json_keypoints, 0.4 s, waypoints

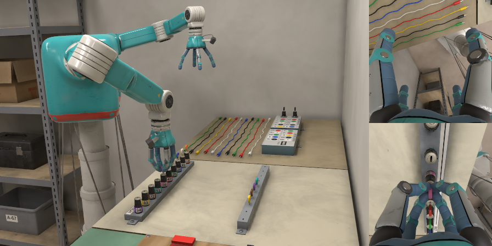R 253 -404 78, -1 0 -100, -33 94 0, 6, tips 0 -10 121, 9 0 122, 0 9 121, -10 0 121. L 458 108 342, 0 0 -100, 0 -100 0, 126, tips 0 73 123, 73 0 123, 0 -73 123, -73 0 123. Base. Camera 185 -1582 498, 12 97 -23, 99 -13 -5
{"right": {"points": [254.7, -403.9, 197.7, 257.3, -416.4, 77.7, 248.8, -391.9, 77.8], "thumb": [0.0, -10.1, 121.4], "index": [8.9, 0.0, 121.7], "middle": [0.0, 9.3, 121.4], "ring": [-9.9, 0.0, 121.3]}, "left": {"points": [458.2, 108.3, 461.8, 458.1, 35.2, 341.8, 458.1, 181.3, 341.8], "thumb": [0.0, 72.7, 123.1], "index": [72.8, 0.0, 123.1], "middle": [0.0, -72.8, 123.1], "ring": [-72.8, 0.0, 123.1]}, "base": [0.0, 0.0, 0.000]}

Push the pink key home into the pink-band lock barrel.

{"right": {"points": [253.8, -404.0, 181.9, 255.7, -413.9, 61.9, 249.2, -395.0, 61.9], "thumb": [0.0, 1.7, 114.6], "index": [-9.8, 0.0, 109.9], "middle": [0.0, -8.1, 110.3], "ring": [7.1, 0.0, 110.6]}, "left": {"points": [458.2, 108.0, 461.7, 458.2, 35.0, 341.7, 458.1, 181.1, 341.7]}}
